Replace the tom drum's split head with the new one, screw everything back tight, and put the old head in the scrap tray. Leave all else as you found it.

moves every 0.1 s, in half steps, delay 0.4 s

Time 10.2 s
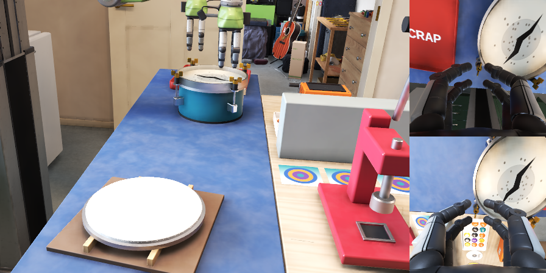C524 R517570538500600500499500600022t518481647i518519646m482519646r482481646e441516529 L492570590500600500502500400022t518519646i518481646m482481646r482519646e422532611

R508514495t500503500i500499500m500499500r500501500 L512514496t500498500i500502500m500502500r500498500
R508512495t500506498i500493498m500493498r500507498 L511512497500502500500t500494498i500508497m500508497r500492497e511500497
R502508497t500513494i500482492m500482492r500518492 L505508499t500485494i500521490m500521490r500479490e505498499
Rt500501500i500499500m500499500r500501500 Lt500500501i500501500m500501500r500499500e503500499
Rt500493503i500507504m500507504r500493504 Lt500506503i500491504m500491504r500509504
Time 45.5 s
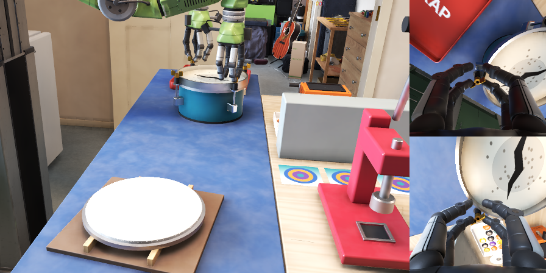C524 R519579538500600501523499597016t518484647i518516647m482516647r482484647e443531529 L494579592500600499566499425015t518516646i518484646m482483647r482516647e420528612

R512498488498380499500 L482500496499380502500
R512498491500380500500 L481498493499380502500
R515498495501382498500 L484498488500380500500
R514498499501382498500 L488498486500380500500m500503499
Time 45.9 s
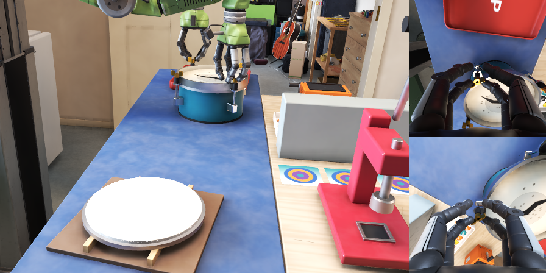C524 R520579534500600501438499579016t518484647i518516647m482516647r482484647e443529527 L490579594501600500600499504015t518516646i518484646m482483647r482516647e417533613

R514498504499380497500 L492498483499382502500e505508496
R513498506499396497500e514482504 L495498485499398502500e505494496
R501492503500480500500e504500500 L499492497500480500500m500503500
R487486499500570500500e496518500 L503488511500568500500
